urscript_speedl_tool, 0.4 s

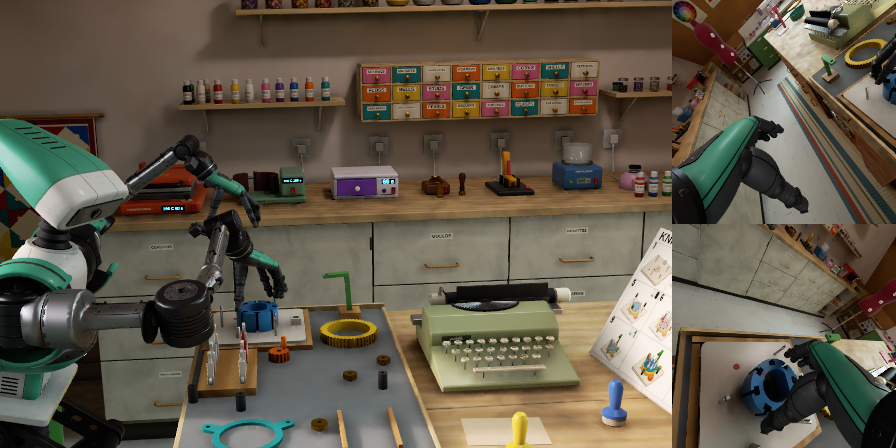R -193 609 1843, 1 100 1, 59 -1 81, 96, tips 15 -9 124, 21 104 125, 4 105 125, -13 103 122, -28 101 104. L -273 501 2129, 0 100 -1, -100 0 -8, 96, tips 15 12 123, 21 -106 124, 4 -106 125, -13 -107 122, -28 -104 102. Base. Camera 701, 0 23 97, 100 2 0

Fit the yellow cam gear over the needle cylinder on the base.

speedl(in_tool([0.002, 0.000, -0.004, 0.00, 0.00, 0.00]), a=5) # right
rq_move(0) # right
set_thumb([0.000, 0.000, 0.000]) # right
set_index([0.000, 0.000, 0.000]) # right
set_middle([0.000, 0.003, 0.000]) # right
set_ring([0.002, 0.002, -0.002]) # right
set_little([0.000, 0.007, -0.004]) # right
speedl(in_tool([0.000, 0.000, 0.000, 0.00, 0.00, 0.00]), a=5) # left
rq_move(0) # left
set_thumb([0.000, 0.000, 0.000]) # left
set_index([0.000, 0.000, 0.000]) # left
set_middle([0.000, 0.000, 0.000]) # left
set_ring([0.000, 0.000, 0.000]) # left
set_little([0.000, 0.000, 0.000]) # left
set_base([0.000, 0.000, 0.000])
